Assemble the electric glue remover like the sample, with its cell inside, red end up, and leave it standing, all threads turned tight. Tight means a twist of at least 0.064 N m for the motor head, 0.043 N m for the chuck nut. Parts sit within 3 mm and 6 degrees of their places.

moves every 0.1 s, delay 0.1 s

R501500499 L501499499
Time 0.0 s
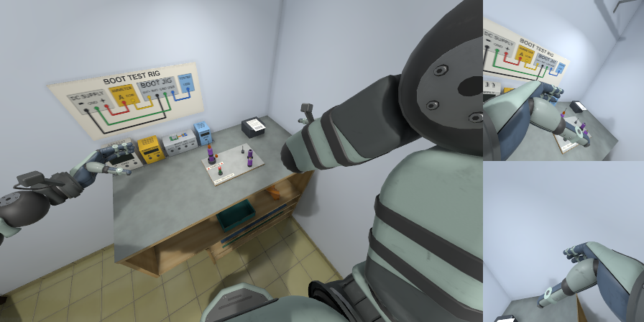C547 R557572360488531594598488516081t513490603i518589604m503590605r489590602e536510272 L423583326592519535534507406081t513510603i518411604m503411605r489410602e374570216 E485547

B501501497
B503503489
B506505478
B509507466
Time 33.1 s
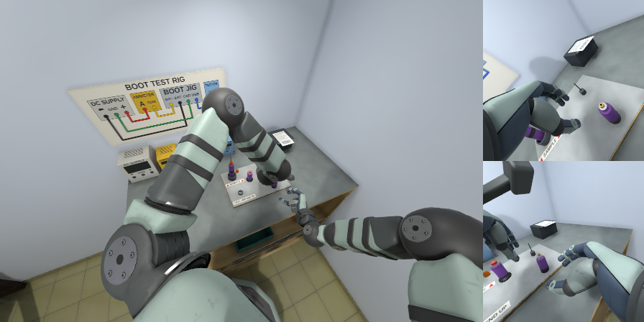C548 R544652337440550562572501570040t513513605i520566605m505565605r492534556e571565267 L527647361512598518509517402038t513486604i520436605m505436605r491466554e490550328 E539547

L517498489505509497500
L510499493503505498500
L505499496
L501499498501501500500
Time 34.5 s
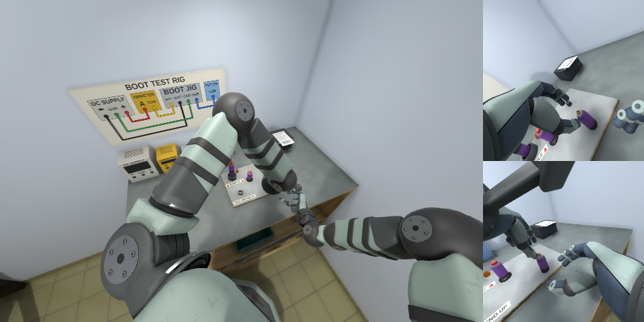C548 R544652337440550562572501570040t513513605i520566605m505565605r492534556e571565267 L536647356519596523496524403038t513486604i520435605m505435605r491466555e495551326 E539547

L503508504492500507500
L504510505490500509500
L504511504489501510500
L503510502490501508500
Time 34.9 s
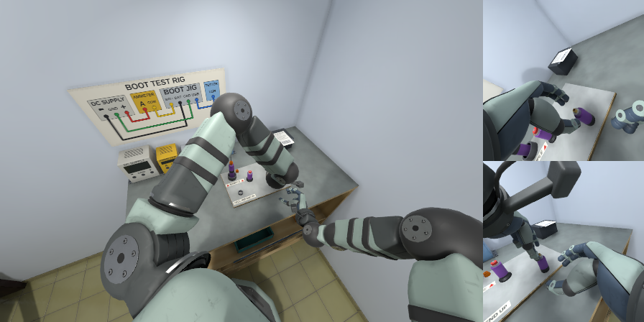C548 R544652337440550562572501570040t513513605i520566605m505565605r492534556e571565267 L537650358509599512495512401038t513486604i520435605m505435605r491466555e494552327 E539547

L502509501492500506500
L501511500
L500513499499500501500t500497500i500502500m500502500
L499512498t500494500i500505500m500505500
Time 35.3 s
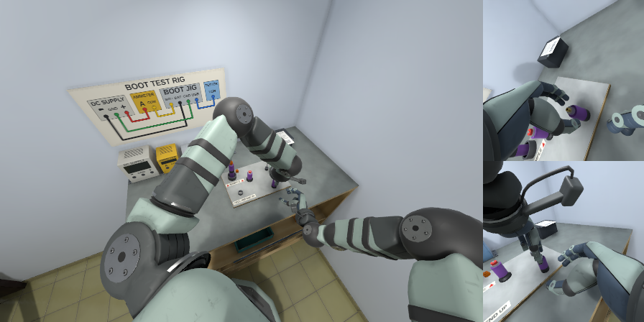C548 R544652337440550562572501570040t513513605i520566605m505565605r492534556e571565267 L538655359500600500493500400038t513486604i520435605m505435605r491466555e495555328 E539547

L499510498
L500505499500500500500t500496500i500505500m500505500
Lt500496500i500505500m500505500
Li500505500m500505500
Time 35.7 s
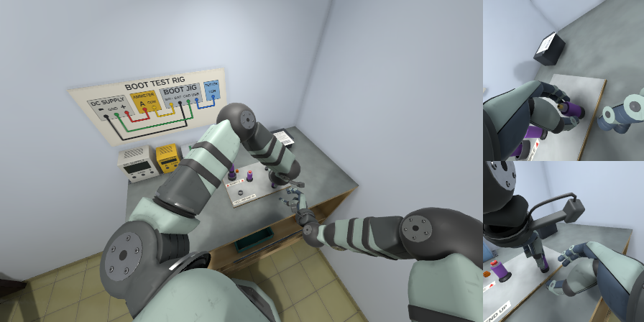C548 R544652337440550562572501570040t513513605i520566605m505565605r492534556e571565267 L538660358500600500493500400028t513481604i520440605m505440605r491466555e496558328 E539547

Lt500496500i500505500m500505500
Lt500496500i500505500m500505500
Lt500498500i500505500m500505500
Lt500498499i500501499m500501499
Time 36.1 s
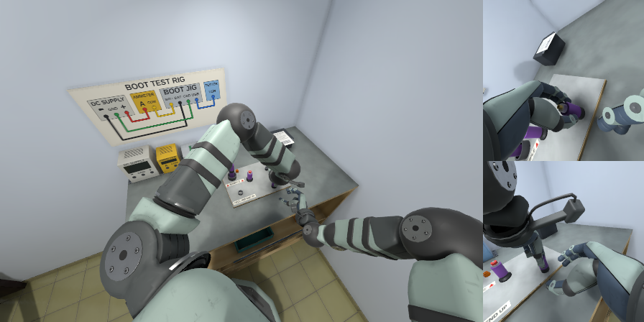C548 R544652337440550562572501570040t513513605i520566605m505565605r492534556e571565267 L538660359500600500493500400020t513478605i520445606m505446606r491466555e496558328 E539547

Lt500492498i499502499m500502498r500500499
Lt501486496i499504498m500504497r500500497
L500495499i499505498m500505498
L500490499i499507498m500506498
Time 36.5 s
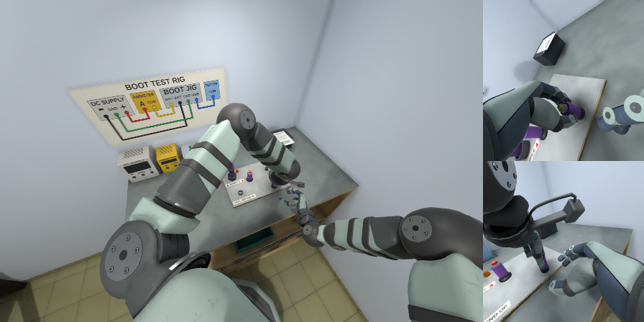C548 R544652337440550562572501570040t513513605i520566605m505565605r492534556e571565267 L538660358500600500493500400018t513477604i520446605m505446605r491466554e496558328 E539547

L500488499r500500498
L499489498r500500498
L500492498r500500498
L500497499
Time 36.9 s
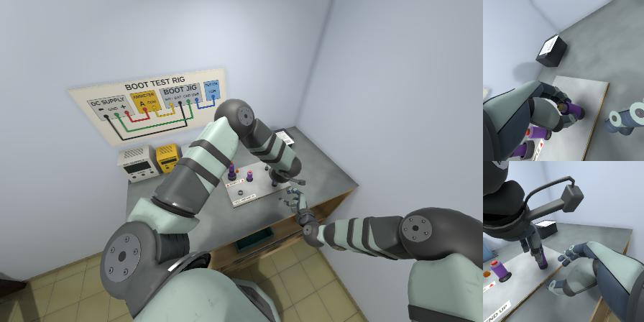C548 R544652337440550562572501570040t513513605i520566605m505565605r492534556e571565267 L538656359500600500493500400017t513476604i520446605m505447605r491466551e495555328 E539547

Lr500499498
hold
hold
R500498499 L500498498r500499498
Re501501498 Le497504500
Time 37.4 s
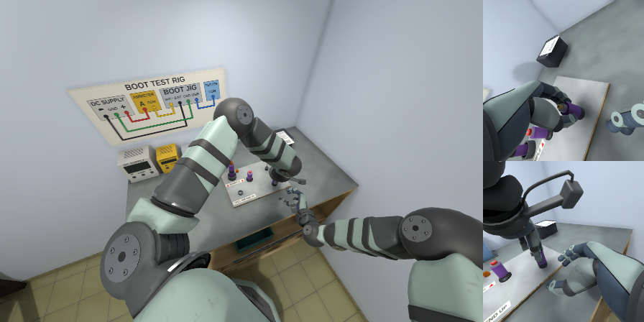C548 R544652337440550562572501570040t513513605i520566605m505565605r492534556e571565267 L538655359500600500493500400017t513476604i520446605m505447605r491465549e495554327 E539547

Re502502497 Le496506500
Re502502496 Le495507499
Re502502495 Le495506497
Re502503494 Le495507497
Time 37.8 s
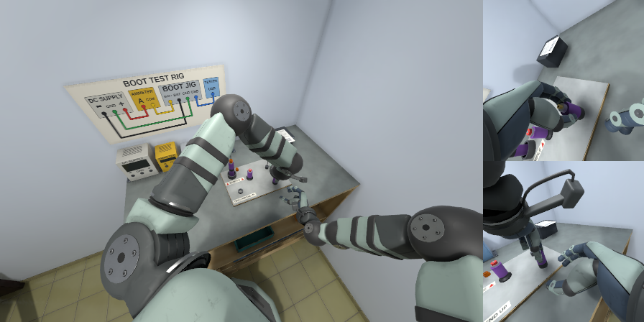C548 R544648337440550562572500570040t513513605i520566605m505565605r492534556e572561266 L538651359500600500493500400017t513476604i520446605m505447605r491465547e493552327 E539547

Re502503494 Le495507497
Re501503495 Le496507498
R500500498e501503496 Le497506498
L500500499
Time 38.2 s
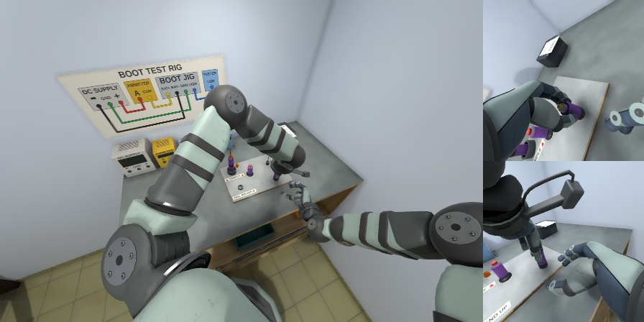C548 R544640337440550562572500570040t513513605i520566605m505565605r492534556e572554264 L538643359500600500493500400017t513476604i520446605m505447605r491465547e491547326 E539547

hold
hold
hold
hold
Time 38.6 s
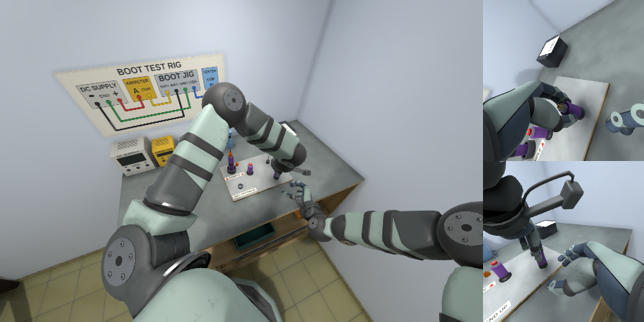C548 R544638337440550562572501570040t513513605i520566605m505565605r492534556e572553263 L538642359500600500493500400017t513476604i520446605m505447605r491465547e490546326 E539547

L499498498
L499495498501500499500
L498491499503499498500
L492488501507497495500
R499500500 L484486503510495493500
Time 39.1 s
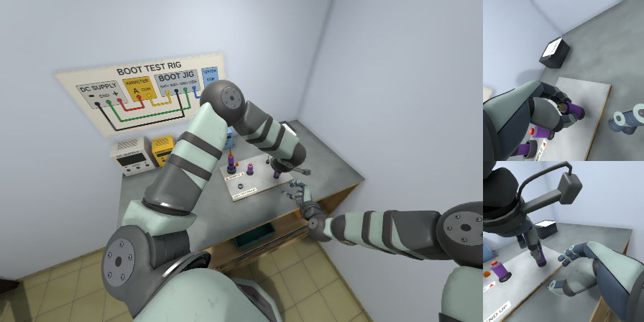C548 R544638337440550562572501570040t513513605i520566605m505565605r492534556e572553263 L537639359502600503494503400017t513476604i520446605m505447605r491465547e490545325 E539547

R496500503 L475485505511493492500
R491500506e504509501 L469485508511492492500
R483502513e504515503 L461484512506489494500
R476504520e503522506 L457484515499487498500
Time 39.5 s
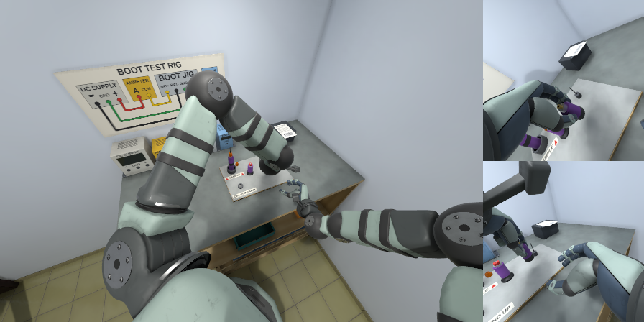C548 R542638340440550562572500570040t513513605i520566605m505565605r492534556e573554263 L526633363512598519506518402017t513476604i520446605m505447605r491465547e484541326 E539547

R469505527e498527509 L462483514492488503500
R465505531e495535511 L470483511488491507500
R462505533501499500500e493542511 L480487508487494508500
R463504533e489545510 L488495505489496506500
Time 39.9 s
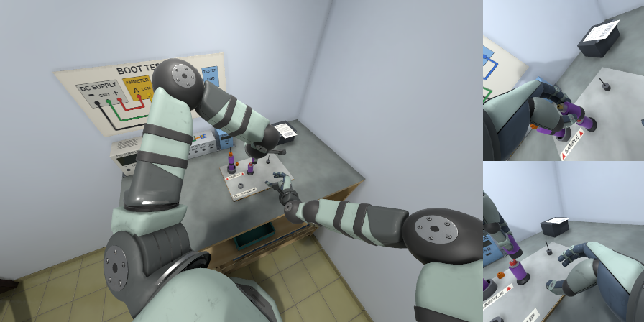C548 R529640352439550562572501570040t513513605i520566605m505565605r492534556e573565267 L512626368505600508521507403017t513476604i520446605m505447605r491465547e470536326 E539547

R465503530e483541509 L494503502493497504500
R469503526e479537507 L498507499
R476505521e479531505 L500505498
R483508515e482527502
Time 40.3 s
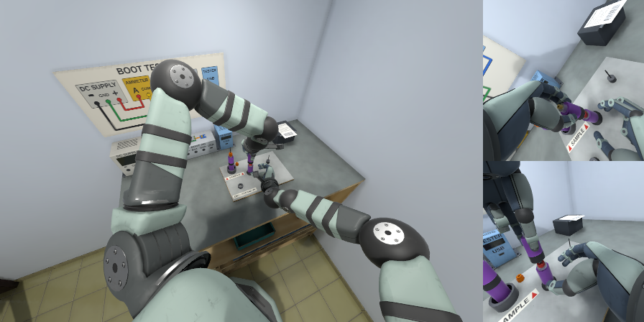C548 R514642364439550562571500570040t513513605i520566605m505565605r492534556e566582270 L509628369500600499524500403017t513476604i520446605m505447605r491465547e469537326 E539547

R488508510e483521502
R492506506e487515501
R496503503
hold
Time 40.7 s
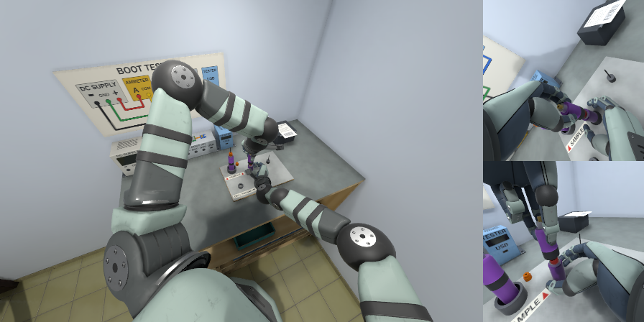C548 R510646369439550562571500570040t513513605i520566605m505565605r492534556e560591271 L509628369500600500524500403017t513476604i520446605m505447605r491465547e469537327 E539547

hold
Lt502488497r500499500
hold
R500499498
hold
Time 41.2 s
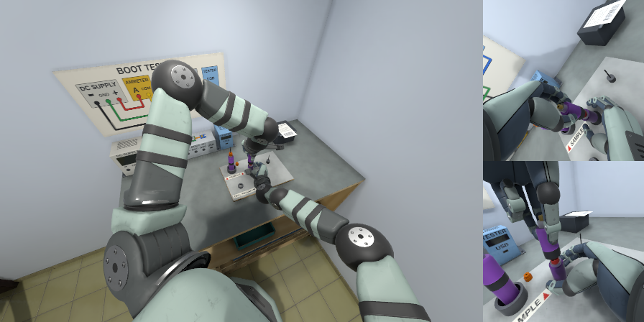C548 R510646369439550562571500570040t513513605i520566605m505565605r492534556e559591271 L509628369500600500524500403017t513476604i520446605m505447605r491464547e469537327 E539547

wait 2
L500500499
L500502499
L500504499
L500504498
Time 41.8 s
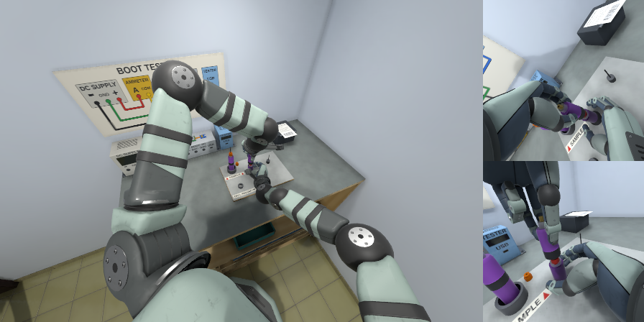C548 R510646369439550562571500570040t513513605i520566605m505565605r492534556e559591271 L509628369500600500524500403017t513476604i520446605m505447605r491464547e469537327 E539547

L500503498
L500502498
L500502499
L500502499
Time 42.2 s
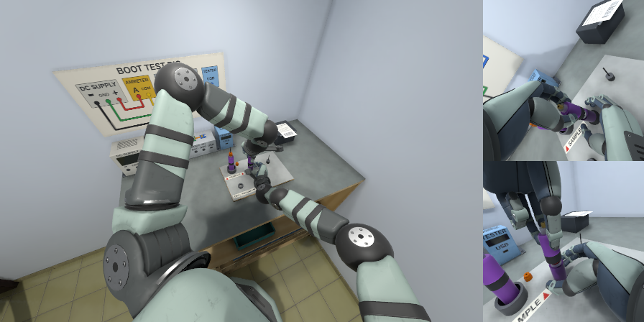C548 R510646369439550562571500570040t513513605i520566605m505565605r492534556e559591271 L509630369500600500524500403017t513476604i520446605m505447605r491464547e470538327 E539547

L500501499
L500501498
L500501498
hold
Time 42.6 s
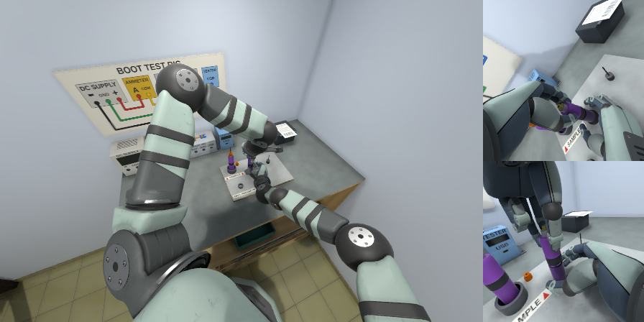C548 R510646369439550562571500570040t513513605i520566605m505565605r492534556e559591271 L509631369500600500524500403017t513476604i520446605m505447605r491464547e470539328 E539547

L500501499
hold
L500499499
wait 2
L500499498
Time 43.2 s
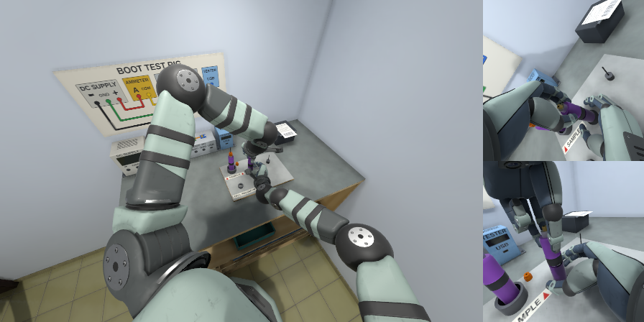C548 R510646369439550562571500570040t513513605i520566605m505565605r492534556e559591271 L509631369500600500524500403017t513476604i520446605m505447605r491464547e470539328 E539547

hold
hold
Rt500502500i500498500m500499500
R501498497t500505500i500495500m500495500
R501498496500500501500t500505500i500495500
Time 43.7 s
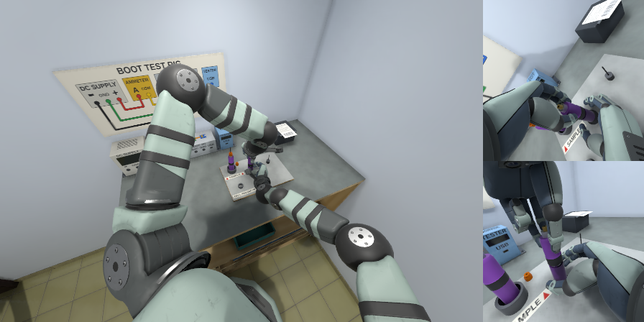C548 R510646369439550562571500570039t513514605i520565605m505565605r492534556e559591271 L509631369500600500524500403017t513476604i520446605m505447605r491464547e470539328 E539547

R501498497t500505500i500495500m500495500
Rt500505500i500495500m500495500
Rt500505500i500495500m500495500
Rt500505500i500495500m500495500
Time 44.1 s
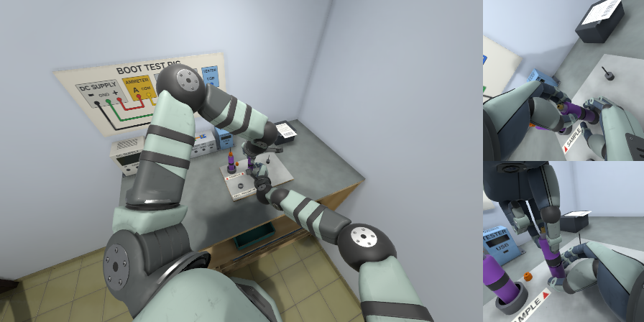C548 R510645369439549562571501570026t513520605i520558605m505558605r492534556e560591271 L509631369500600500524500403017t513476604i520446605m505447605r491464547e470539328 E539547

Rt500505500i500495500m500495500 Lt500488497m499505499
Rt500502500i500499500m500499500
Rt501510497i499495498m500495498r500500499
Rt502522492i498489496m499490495r500500497
Rt503530486i498484494m499486493
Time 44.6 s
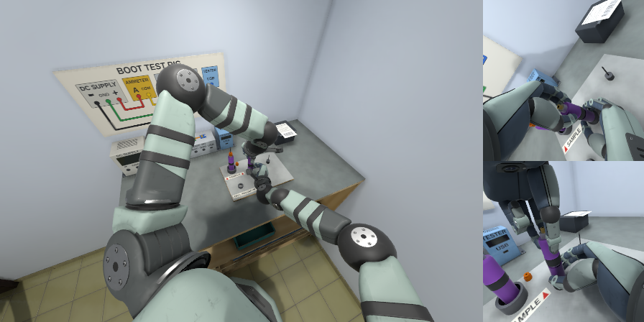C548 R510645369439549562571501570020t513523605i520555605m505555605r492534556e560591271 L509631369500600500524500403017t513476604i520446605m505447605r491464547e470539328 E539547

R501499499501500499500i498485495
R501499498t503529488i498484495m500486494r500500498
R501499498500500500500t503528488r500500498
Rr500500498 L500500499500502500500
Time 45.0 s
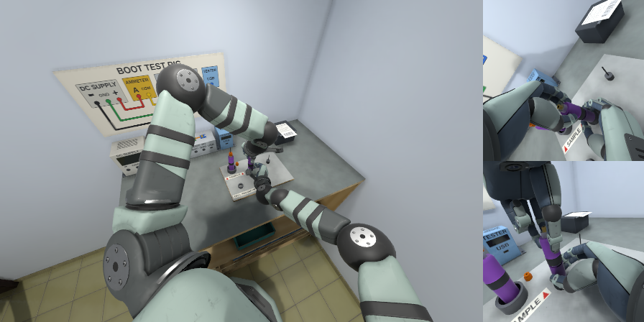C548 R510645369439549562571500570017t513525604i520554605m505555604r492534552e560591271 L509631369500600500524500403017t513476604i520446605m504447605r491464547e470539328 E539547

L500500499500521500500
R500500498r500500498 L500500499500543500500e451499502
R499501499 L499500499501554500500e445495495
L499500499501557499500e456492490
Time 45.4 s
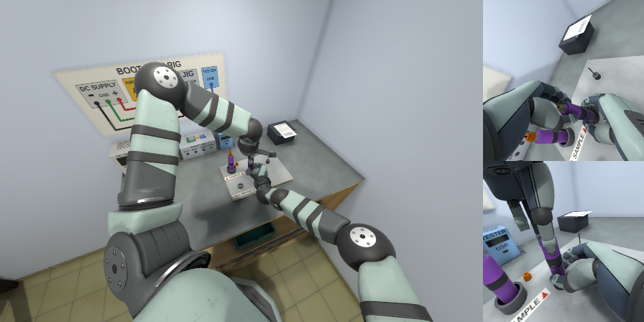C548 R510646369439549562571500570017t513525604i521554605m506555604r492534550e559591271 L509632369500600499484499401017t513476604i520446605m504447605r491464547e460538328 E539547

R500501498r500501498 L500500499500557500500e466498492
L501500499500558500500
R501501499 L501500500501559499500
R501501499 L500500500501559499500
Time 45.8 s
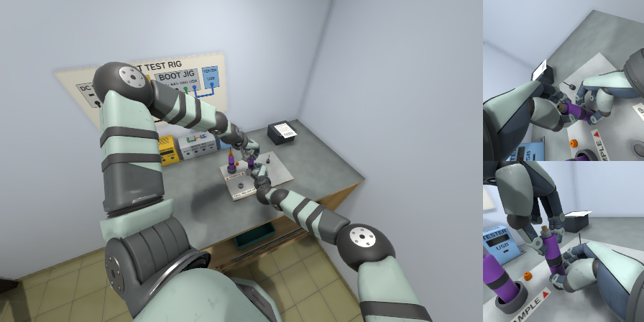C548 R510646369439549562571500570017t514525604i521554605m506555604r492535548e560591271 L510632369499600499417499445017t513476604i520446605m504447605r491464547e445537325 E539547

Rr500501499 L500500499501558499500
L500500499500557500500t500490497i500505499m500503499
L500500499500558500500t500496499i500502499m500501499
L500500499500555500500t500501500i499500500m500500499
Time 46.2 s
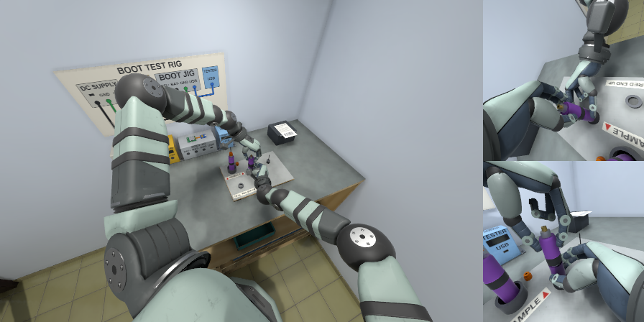C548 R510646369439549562571500570017t514524604i521554605m506555604r492536547e560591271 L510631369500600499403500525017t513476604i520446605m504447605r491464547e448543330 E539547

L500500498500537500500i499500500m500499500
L500500498500515500500t500501500i500499500
Lt500501500
Lt500503500i500498500m500497500
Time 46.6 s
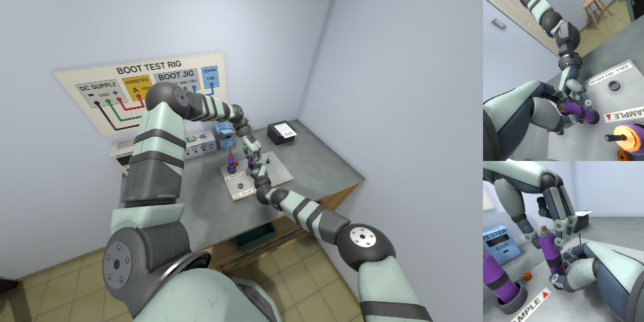C548 R510646369439549562571500570017t514524604i521554605m506554604r492536547e560591271 L510632369500600499423501564020t513478604i520444605m504446605r491464547e458549334 E539547

Li500497500m500496500
Li500498500
Lr500501501
Lm500499500r500501504
Lt499500500m501499500
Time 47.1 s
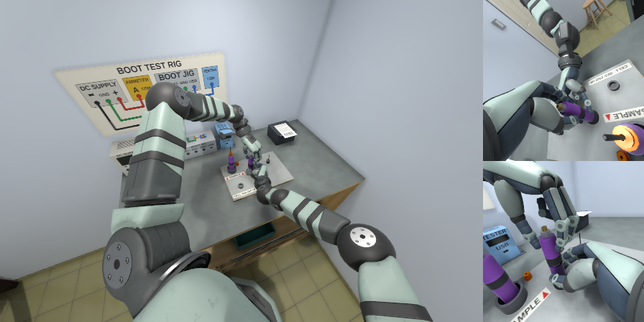C548 R510646369439549562571500570017t514524604i521554605m506554604r492536547e560591271 L510632369500600499423501563026t513480604i520442605m504442605r491464547e459549334 E539547

Lr500501505
Lr500501504
Lr500501504
L500499499501498500500
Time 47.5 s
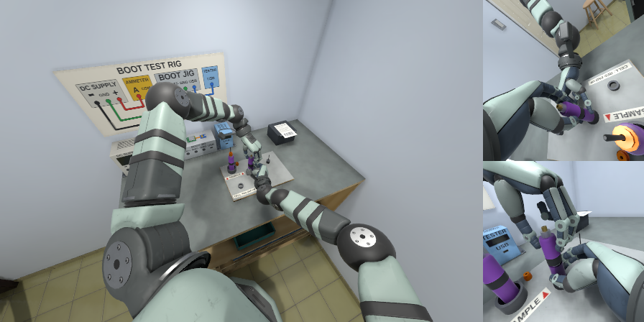C548 R510646369439549562571500570017t514524604i521554605m506554604r492536547e560591271 L510632369500600499423501563027t513481604i520442605m505441605r491465553e459549334 E539547

L500499499501483501500
L500499498500464501500
Rt501528488i497485494m499487495 L500498498500453500500
L499499498500452500500e470488488
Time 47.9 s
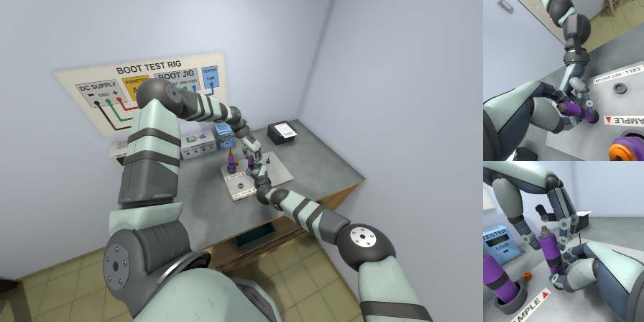C548 R510646369439549562571500570017t514524604i521554605m506554604r492536547e560591271 L510632369499600500409499542027t512481604i520442605m505441605r491466555e454545332 E539547

L500499499500451500500
L501499499500451500500
L501499500501451500500
L501499500501452501500
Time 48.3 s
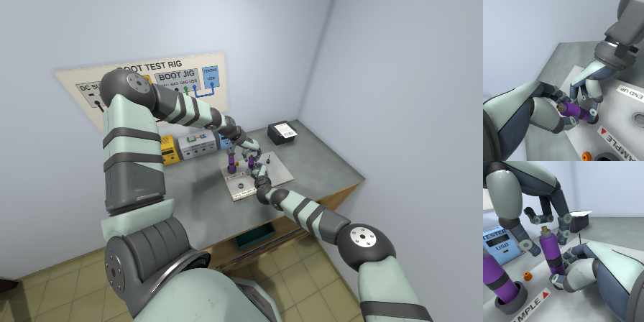C548 R510646369439549562571500570017t514524604i521554605m506555605r492536547e560591271 L510632369499600499404499472027t512481604i520442605m505441605r491466555e444540327 E539547

L501499499500452501500
L501499499500452500500
L501499499501452500500e546489498
L500499500501451500500t500499500i500502500m500502500
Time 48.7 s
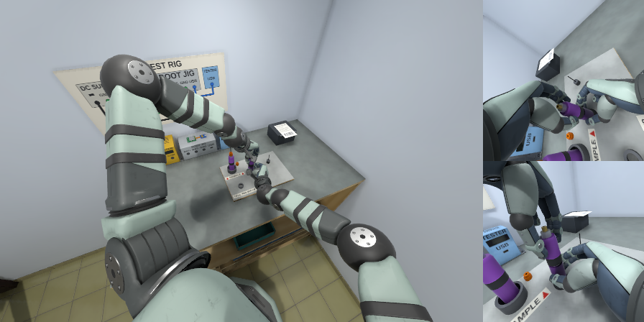C548 R510646369439549562571500570017t514524604i521554605m506555605r492536547e560591271 L510632369499600498446498416027t512481604i520442605m505441605r491466555e453533324 E539547

L500500499500450500500t500495500i500505500m500505500
L501500499500455500500i500505500m500505500
L501499499501489500500t500495500i500505500m500505500
L499499499500530500500t501500500i500501500m500501500
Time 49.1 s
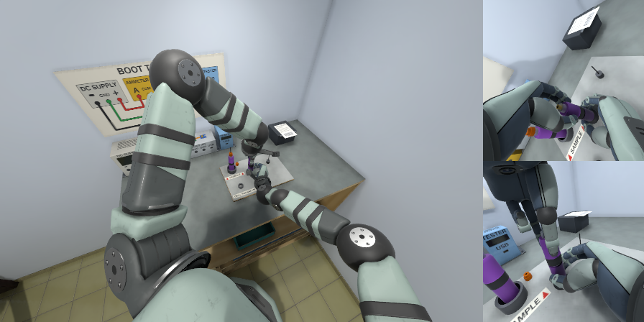C548 R510646369439549562571500570017t514524604i521554605m506555605r492536547e560591271 L510632369499600498512499401020t512478605i520445606m505444606r491466555e474532322 E539547

L497500499500551499500t501495499i499502499m500502499e447497503
L498500499500554499500t501490497i499505498m500504498r500500498e456498499
L500499499500556500500t500487496i499507497m500506497
L502498499500556500500r500500498
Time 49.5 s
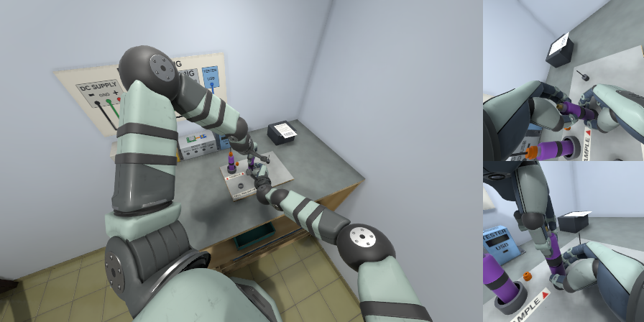C548 R510646369439549562571500570017t513525604i521554605m506555605r492536547e560591271 L510632369499600499456498410019t513477604i520445605m505446605r491466555e459531322 E539547

L501498500500558499500i499508498r500500498
L500498500500557499500t500488497r500500498
L500498499500558499500r500500498
L501498498500558499500t500490498i499506499m500504499r500500498
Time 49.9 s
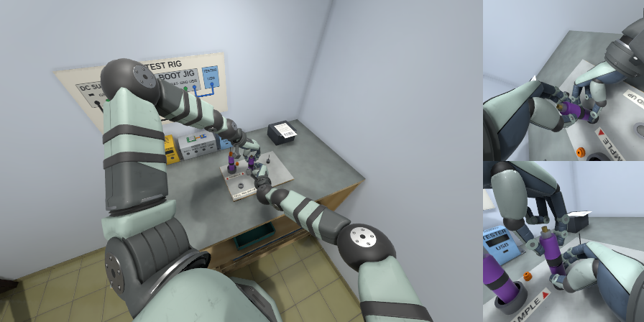C548 R510646369439549562571500570017t513524604i521554605m505555605r492536547e560591271 L510632369498600499404498472017t513476604i520446605m506446605r491466552e449537326 E539547

L500498498500557499500t500496499i500503499m500502499r500499500
L500498498500554499500t500500499i500500499m500500499r500500501
L499498498500519500500t500501500i500499500m500499500
R500500498 L499498498500476500500m500499500
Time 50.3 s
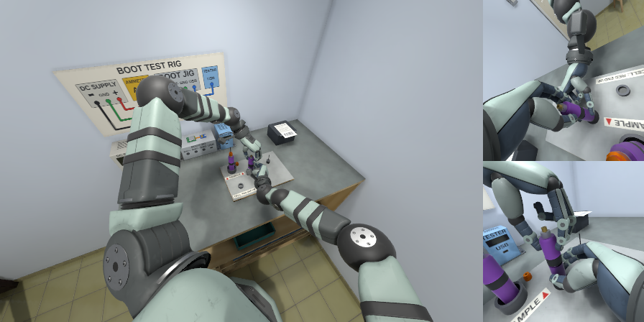C548 R510646369439549562571500570017t513524604i521554605m505555605r492536547e560591271 L510632369500600499414500551019t513477604i521445605m506446605r491465551e458546333 E539547

L499498497500449500500t500501500i500499500m500499500
L499499498500443500500t500502500i500498500m500498500
L500499499500443501500
L500500499500443501500e494484488
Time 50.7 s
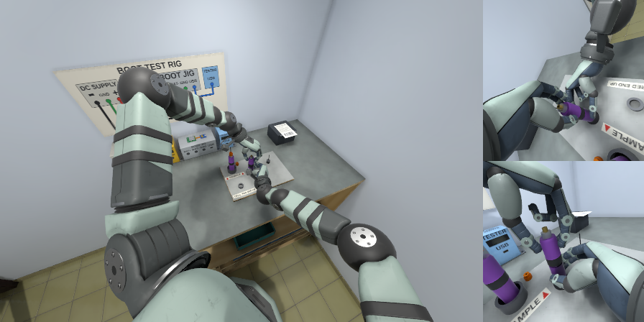C548 R510645369439549562571500570017t513525604i521554605m505555605r492536547e560591271 L510632369500600499400500499022t513479604i521444605m506444605r491466552e451539328 E539547

R501501498 L501500499500443501500i500498500m500498500r500500502
L500499499501443500500r500500503
L501498500501446500500i499499500e538488494
L501499499501448500500r500500502
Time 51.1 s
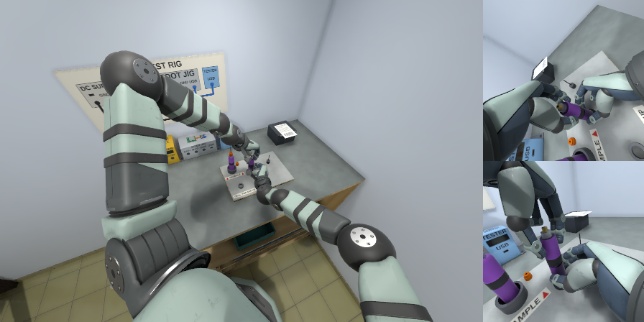C548 R510646369439549562571500570017t513525604i521554605m505555605r492536547e560591271 L510632369499600498434498425025t512480604i521442605m506442605r491466553e454532323 E539547

R500502499 L500500499500448500500
R500501499 L500499499500449500500
L501499499500461500500
L500500499501482500500
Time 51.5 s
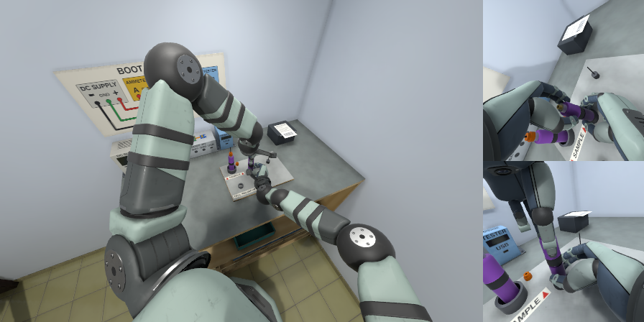C548 R510646369439549562571500570017t513525604i521554605m505555605r492536547e560591271 L510632369499600498503498400026t512480604i520441605m506442605r491466555e475529320 E539547

L499500500
hold
L500499499
hold
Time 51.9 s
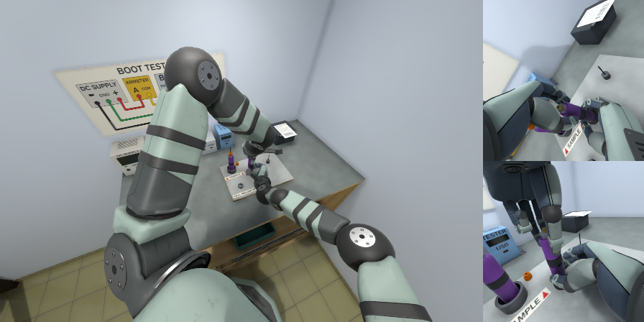C548 R510646369439549562571500570017t513525604i521554605m505555605r492536547e560591271 L510632369499600499519499402026t512480604i520441605m506442605r491466555e480530319 E539547

hold
hold
L500499499500496500500t500498500i500502500m500502500
L500500498500497500500t500495500i500505500m500504500
L501500499500519500500i500505500m500504500
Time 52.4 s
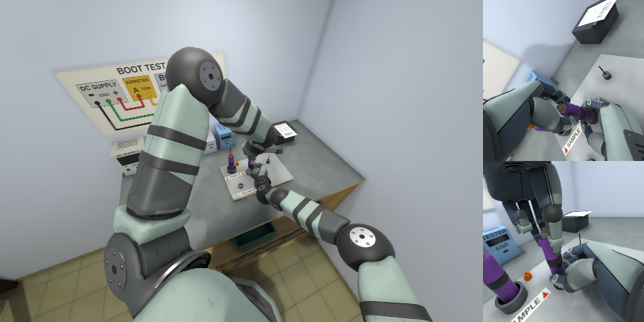C548 R510646369439549562571500570017t513525604i521554605m505555605r492536547e560591271 L510632369499600499522499402024t513479604i520442605m506442605r491466555e481530319 E539547

L500500499499542500500t500496500i500505500m500504500
L498499499500553500500t500499500i500501500m499500500e449496506
L499499499500555500500t500494498i500502499m500502499e458498503
L500499499500556500500t500489497i499505498m500504498r500500497
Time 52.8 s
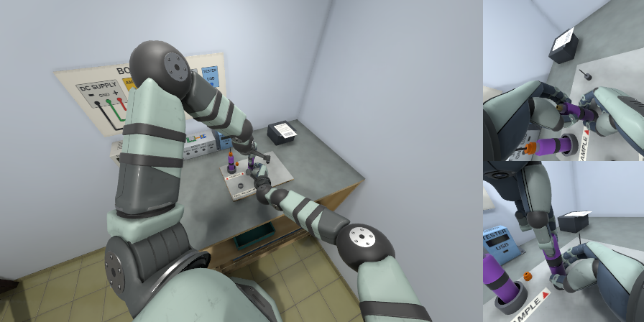C548 R510646369439549562571500570017t513525604i521554605m505555605r492536547e560591271 L510632369499600499464498407020t513477605i520445606m505444605r491466555e467529321 E539547

L501499499500557499500t500487496i499507498m500505498
L501499499500557499500i499506498
L500498499500558499500t500490498
L500498499500558499500t500497499i500502499m500502499
